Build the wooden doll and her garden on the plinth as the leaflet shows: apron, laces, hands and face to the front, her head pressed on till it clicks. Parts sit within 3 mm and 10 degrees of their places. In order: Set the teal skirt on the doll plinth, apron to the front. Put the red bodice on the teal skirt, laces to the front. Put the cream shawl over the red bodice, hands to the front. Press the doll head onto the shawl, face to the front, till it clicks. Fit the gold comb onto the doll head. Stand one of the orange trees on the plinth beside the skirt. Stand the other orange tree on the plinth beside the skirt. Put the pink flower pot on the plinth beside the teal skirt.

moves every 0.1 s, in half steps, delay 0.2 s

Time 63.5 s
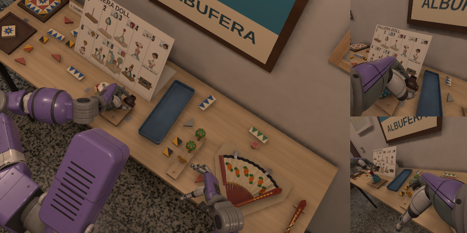C563 R531807344434571524535500594096t515488623i521606624m504606625r487607622e549823253 L472801421564577507510500401020t515478624i515431625m506455563r490457556e368779392

L424470557
L434482547
L459504531
L482524516
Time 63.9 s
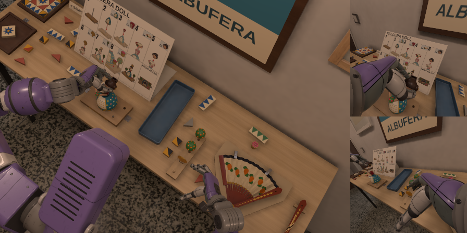C563 R531807344434571524535500594096t515488623i521606624m504606625r487607622e549823253 L455794434564577507511500401020t515478624i515431625m506455563r490457556e356779385

L495522505
L498508501
hold
hold
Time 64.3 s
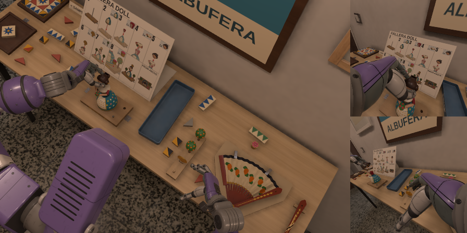C563 R531807344434571524535500594096t515488623i521606624m504606625r487607622e549823253 L451797437564577507511500401020t515478624i515431625m506455563r490457556e354780383

L500502500502500499500
L500504498503502497500
L500508498
L500508500
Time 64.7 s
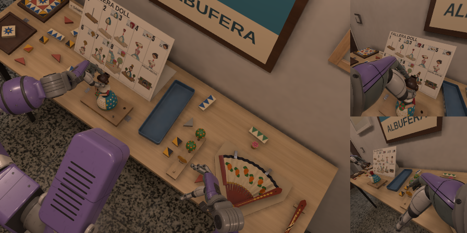C563 R531807344434571524535500594096t515488623i521606624m504606625r487607622e549823253 L451798437565576508511501401020t515478624i515431625m506455563r490457556e354780383

L500510500
L500512500
L500512500
L500510500
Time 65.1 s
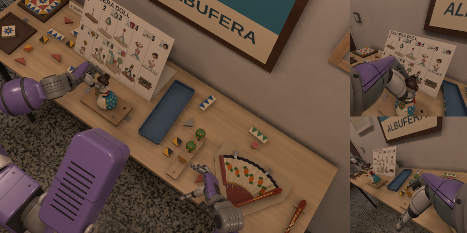C563 R531807344434571524535500594096t515488623i521606624m504606625r487607622e549823253 L451800437565576508510501401020t515478624i515431625m506455563r490457556e353781382

hold
hold
hold
L500506500t500484497i502515496
L500512500
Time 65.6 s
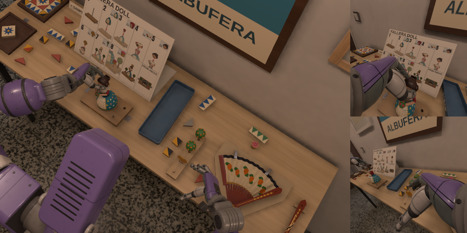C563 R531807344434571524535500594096t515488623i521606624m504606625r487607622e549823253 L451801437565576508510501401020t515478624i515431625m506455563r490457556e353781382

L500514500t501483496i503517495
L500514502t501480495i503520494
L500512500t501477494i503522493
L500514500t501474492i504524491
